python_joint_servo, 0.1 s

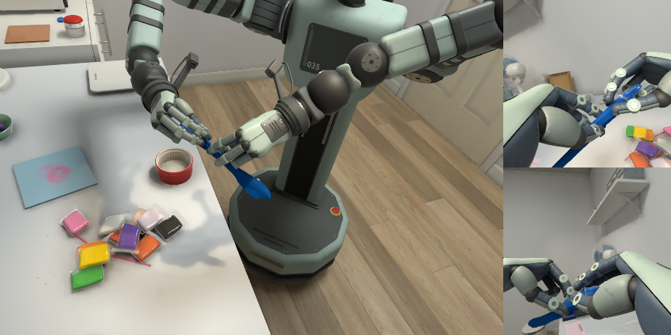R joints 121 48 33 100 -41 -4 -21, 584 -109 272, 13 95 -29, 86 4 51, 3, tips 14 32 104, 19 46 104, 5 47 104, -8 36 49. L joints 132 14 51 100 16 19 4, 589 -74 251, 23 -63 -74, -95 3 -32, 1, tips 14 -32 105, 26 -46 106, 4 -44 107, -8 -34 51. Torso joints 609. Camera 950 95 623, -68 -21 -70, -40 91 11
right.servo_j([2.111, 0.838, 0.571, 1.737, -0.719, -0.073, -0.364])
right.gripper.move(0.003)
right.move_thumb(0.014, 0.032, 0.104)
right.move_index(0.019, 0.046, 0.104)
right.move_middle(0.005, 0.047, 0.104)
right.move_ring(-0.008, 0.036, 0.049)
left.servo_j([2.301, 0.247, 0.891, 1.743, 0.275, 0.331, 0.072])
left.gripper.move(0.001)
left.move_thumb(0.014, -0.032, 0.105)
left.move_index(0.026, -0.046, 0.106)
left.move_middle(0.004, -0.044, 0.107)
left.move_ring(-0.008, -0.034, 0.051)
torso.move(0.609)

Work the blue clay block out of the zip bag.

right.servo_j([2.111, 0.843, 0.567, 1.737, -0.719, -0.078, -0.366])
right.gripper.move(0.000)
right.move_thumb(0.013, 0.035, 0.103)
right.move_middle(0.005, 0.046, 0.104)
right.move_ring(-0.008, 0.035, 0.048)
left.servo_j([2.301, 0.246, 0.893, 1.744, 0.273, 0.330, 0.070])
left.gripper.move(0.000)
left.move_thumb(0.016, -0.059, 0.092)
left.move_index(0.017, -0.033, 0.100)
left.move_middle(0.004, -0.031, 0.098)
left.move_ring(-0.008, -0.034, 0.050)
